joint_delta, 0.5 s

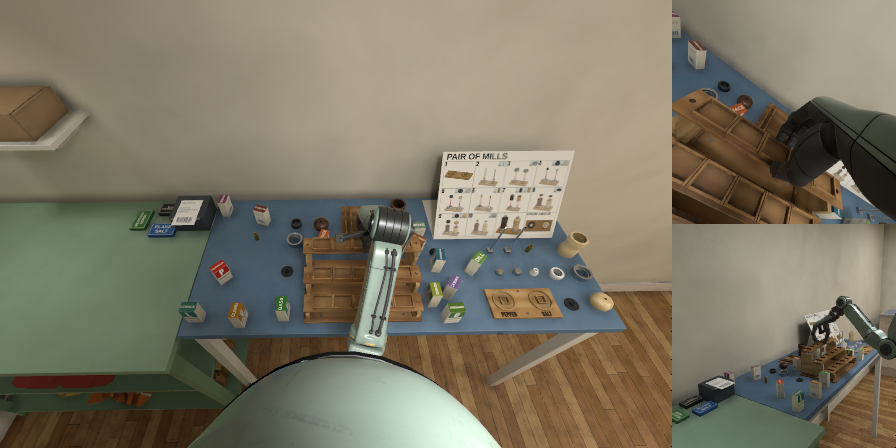R joints 10 13 120 10 -95 -11, 608 -37 165, 3 1 -100, 100 9 3, 35, tips 19 29 148, 31 83 150, 8 85 150, -14 52 67. Torso joints 722. Base. Head 5 50. Camera 107 6 837, 64 5 -77, 8 -100 0

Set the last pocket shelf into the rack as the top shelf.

R500492493500515497485t504529491i498486496m499484494r500500500 B500500500
